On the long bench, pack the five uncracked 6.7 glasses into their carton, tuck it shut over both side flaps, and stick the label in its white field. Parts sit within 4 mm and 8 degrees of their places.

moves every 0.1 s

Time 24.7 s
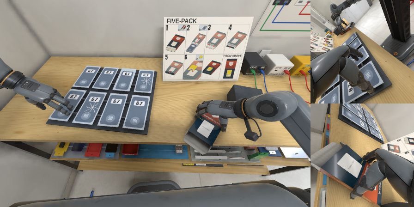C554 R556616310505600505422501562096t517487622i529601624m506601625r483600621e617589222 L400605317500600504401500515095t517509623i529398624m506397624r487460566e374568238 E496553

R482501515501491500500
R491500507
R498501502500499501500
hold
hold
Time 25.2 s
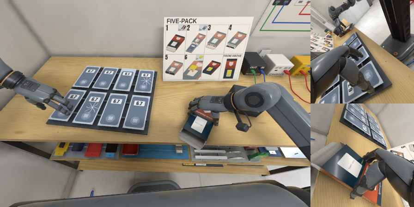C554 R551616314505600506417501555096t517488622i529601624m506601625r483600621e618589231 L400605317500600504401500515095t517509623i529398624m506397624r487460566e374568238 E496553

R503500503
R505500506500499501500
hold
R502501502
hold
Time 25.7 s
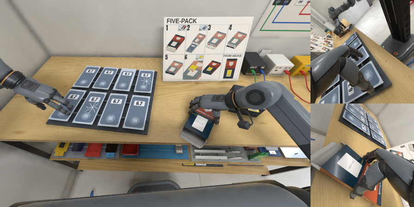C554 R552616316504600505416500555096t517488622i529601624m506601625r483600621e618589232 L400605317501600504401500515095t517509623i529398624m506397624r487460566e374568238 E496553

Ri501496502m500497501r499499500
Rt499510503i501496502r499499500 L500501500
Ri501494502r499498500 L500509499
Ri501493501r499498500 L500517498
Ri501493501r499498500 L500520498
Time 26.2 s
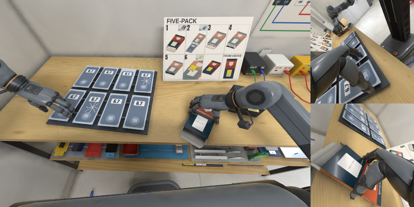C554 R553616316504600505416500555096t517487622i529602625m506601625r483600621e618589232 L400610316501600504401500515095t517509623i529398624m506397624r487460566e374569238 E496553

Ri501494501r499498500 L500518498
Ri501496501r499498500 L501514498
Ri501496501r499497501 L501510499500500499500
Ri501496501r499497501 L500508500
Ri501495501r499497501 L500507501500500499500
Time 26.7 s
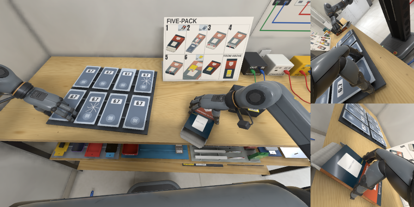C554 R553616316504600505416500555096t517487622i529601624m506601625r483600621e618589232 L400616316502600504401501515095t517509623i529398624m506397624r487460566e375572237 E496553

Ri501496501r499498500
Ri501496501r499498500
Ri501496501r499498500 Lm500500501
Ri501496501r499498500 Lt500499500
Ri501496501r499497501 Lt500494501i500504500m500504501
Ri501496501r499497501 L500502500t500492501i499506500m500505500
Ri501496501r499497501 Li499506500
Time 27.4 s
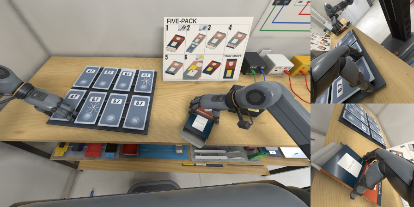C554 R553616316504600505416500555096t517487622i529602624m506601625r483600621e618589232 L400616316503600504401502515089t517506623i528402625m506399624r487460566e375572237 E496553

Ri501496501r499498500 Lt500499500i500501500m500505500
Ri501496501r499498500 Lt500495501i500502500m500501500
Ri501496501r499498500 Lt500489502i500505501m500504501r500499498
Ri501496501r499498500 Lt500483502i499508501m500506501r500500497
Ri501496501r499497501 Lt501483502m500507501r500500497
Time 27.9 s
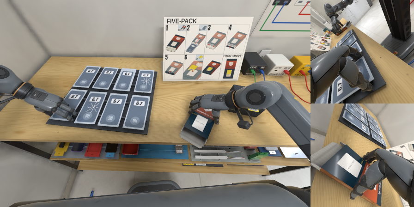C554 R552616316504600505416500555096t517487622i529602624m506601625r483600621e618589232 L400616316502600504401502515083t516503624i528403624m506403625r487460564e375572237 E496553

Ri501496501r499497501 Lt501484501i499510501m500507500r500500497
Ri501496501r499497501 Lt502485501r500500497
Ri501496501r499498500 Lt502486501m500504500r500500497
Ri502496501r499498500 Lt502488501i499507501m500502500r500500497
Ri502496501r499498500 Lt502491501i500506501m500501500
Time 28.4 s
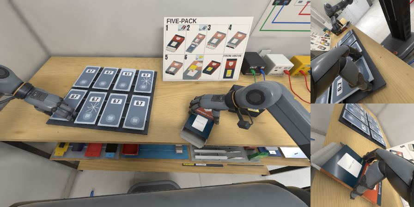C554 R552616316504600505416500555096t517487622i529602624m506601625r483600621e618589232 L400616316502600504401501515082t516503623i528404624m506404624r487460559e375572237 E496553

Ri502496501r499498500 Lt502494501i500504501m500499500r500499498
Ri502496501r499497501 L500500500t502495501
Ri502496501r499497501 L501491500t502497501i500504501m500498501r500499501
Rt499510502i502496501r499497501 L506480499r500500502
Ri502496501r499498500 L523476494500502500500t501495501i499506501m500501500r500500503
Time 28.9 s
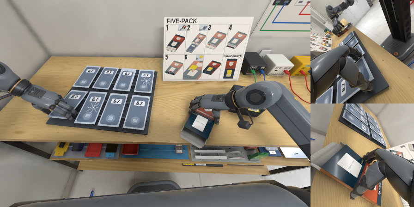C554 R553616316504600505416501555096t517488622i529602624m506601625r483600621e618589232 L402611315502600504401501515085t517504623i528403625m506402625r487459560e374570236 E496553

Ri502496501r499499500 L542481489500505500500t500490501i499507501m500504500r500500501
Ri502495501r499498500 L558487486500507500500t500485502i499509501m500507500r500499499
Ri502495501r499497501 L565493484500507500500m500506500r500499497e503509506
Ri502496501r499497501 L569495482500507500500t501487502m500505500
Ri502496501r499497501 L569495480500508499500i499508501m500504500r500499498
